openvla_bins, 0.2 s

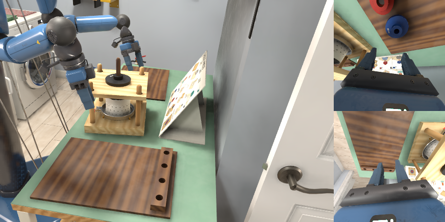R -243 -29 826, 17 82 55, -22 -52 83, 34. L -159 -228 1356, 26 93 27, 58 -37 72, 70. Base. Camera 664, 9 -85 -51

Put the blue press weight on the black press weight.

128 128 128 128 128 128 92 130 145 151 128 128 128 189 128 128 128
